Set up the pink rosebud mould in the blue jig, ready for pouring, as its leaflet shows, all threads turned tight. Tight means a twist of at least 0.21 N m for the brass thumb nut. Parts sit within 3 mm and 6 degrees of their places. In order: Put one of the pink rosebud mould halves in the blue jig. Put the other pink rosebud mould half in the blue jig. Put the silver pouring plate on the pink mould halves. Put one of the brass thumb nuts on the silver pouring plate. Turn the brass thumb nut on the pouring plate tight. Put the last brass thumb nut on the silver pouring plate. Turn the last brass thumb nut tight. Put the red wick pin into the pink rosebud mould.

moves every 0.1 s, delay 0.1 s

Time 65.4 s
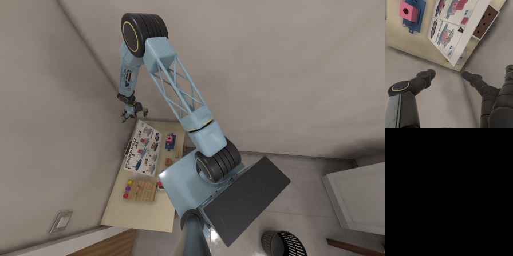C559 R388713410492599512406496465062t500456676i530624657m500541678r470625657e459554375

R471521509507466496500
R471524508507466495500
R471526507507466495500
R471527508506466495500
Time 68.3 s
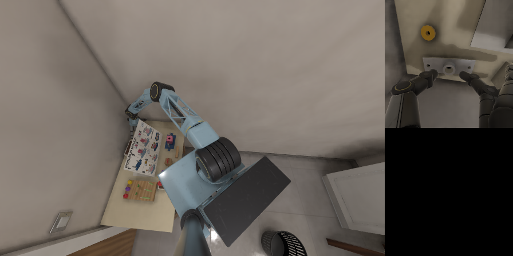C559 R359782423483598499506500400048t500463676i530624657m500534678r470625657e454638395

R501505500t500503500m500497500
R500505500t500500501m500501500
R500506500m500501500
R500506500t500500499m500501500
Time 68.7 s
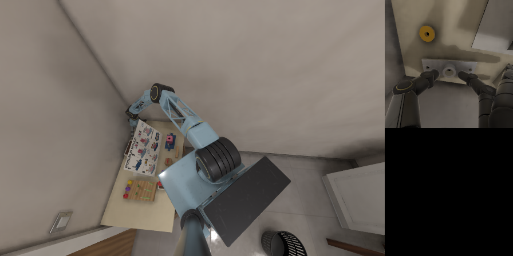C559 R359784423483598499506500400042t500466676i530624658m500531678r470625657e454640394

R500506500t500501500
R500504500i500502498
R500500500
hold
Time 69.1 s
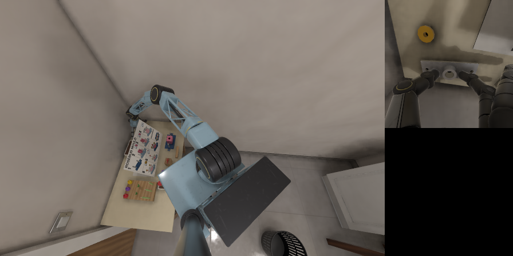C559 R359786423482598499506501400043t500466676i530623658m500532678r470625657e453642394

Rt500499500
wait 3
Rt500501500i500502498
Rt500504500m500496500
Rt500505500
Rt500505500m500496500
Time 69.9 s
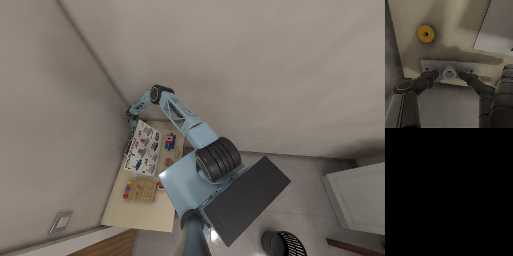C559 R359786423483598499506500400042t500466676i530622659m500532678r470625657e453642394

R501500499t500505500m500496500
Rt500505500m500496500
R500500500t500505500m500496500
Rt500501500m500499500
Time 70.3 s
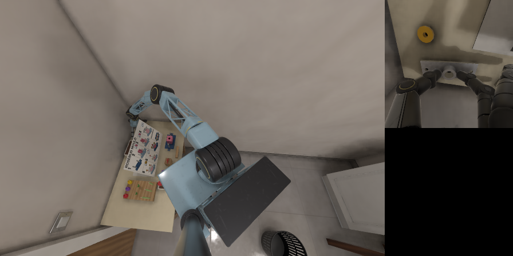C559 R359786423482598499506500400032t500472676i530622659m500527678r470625657e453642394

Rt500506498i500500499m500490497r500498502
Rt500511496i500497503m500482494r500494505
R500500500t500514495i500493505m500478492r500492507
R500492500i500493506r500492506
R501481501499501500500t500514495i500492506m500478492r500492506
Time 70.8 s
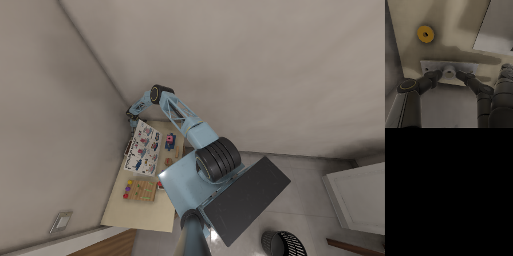C559 R359786423483598499506500400029t500474675i530618663m500526677r470620661e453642394

R501467502499502499500i500492505r500492506
R502458501499502499500i500493505r500492505
R501453501499503499500i500495503r500492505
R501453500499503499500i500494503r500494504
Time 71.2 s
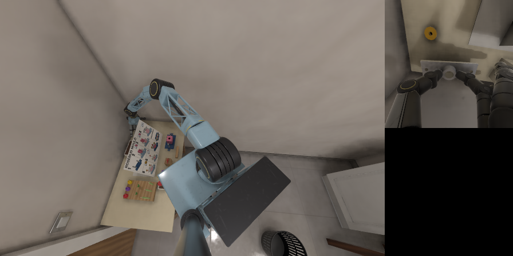C559 R360774423483599499504500400028t500474675i530608670m500525677r470611668e455631396

R501453500499503498500i500498501r500493504
R501453501499503498500i500497502
R501453501i500496502r500497501e508467503
R501453502499502499500i500497502r500497501e509470503
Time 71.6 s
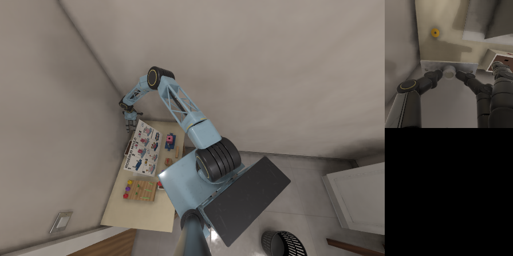C559 R360755423484599499499499400028t500474675i530604672m500525677r470602673e457614397

R501454502498503498500r500497501e510471501
R501454501498503498500i500499500r500495502
R502453500499503499500i500500499r500495502
R504453499499503499500
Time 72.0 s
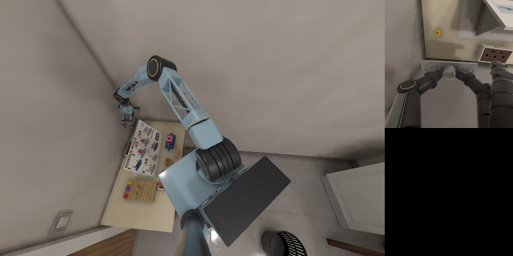C559 R361735424486599498495498400028t500474675i530601674m500525677r470598675e461601398

R511454494499502499500i500497501
R518457488499502499500i500495502
R528465481499501500500
R537474475499500501500
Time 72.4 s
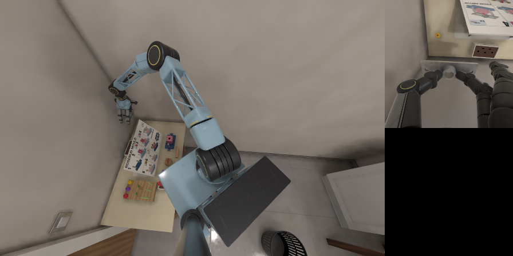C559 R365716421487599498492497400028t500474675i530598675m500525677r470595676e467584396

R543486471499499502500e534463499
R546495469499498502500e533468498
R548504468499495502500e529475498
R548511470500492502500e525480498
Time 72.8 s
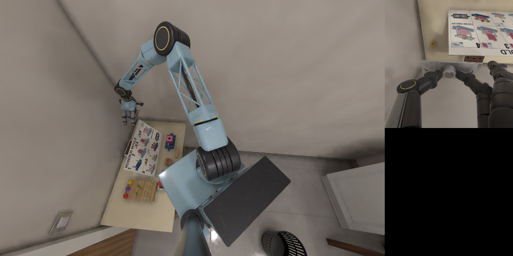C559 R382710410484599498492497400028t500474675i530596676m500525677r470595676e479567395

R546520474501488502500e519489501
R544529479502484502500e513498504
R540535483503484502500e506505505
R537539486503486501500e496508503
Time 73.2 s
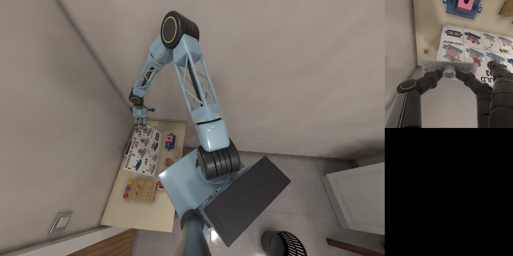C559 R401717399481598498509499400028t500474675i530596676m500525677r470595676e487561394

R535539487502492500500
R533537489e475505493
R525528492500502499500e474503491
R517518495500504499500e475500489
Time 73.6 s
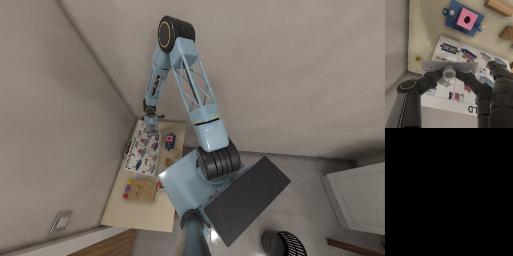C559 R416734393480598498522503402028t500474675i530596676m500525677r470595676e482563393

R512512497500505499500e473497486
R511512496500505499500
R510511496500505499500
R509511496500505499500e459500473
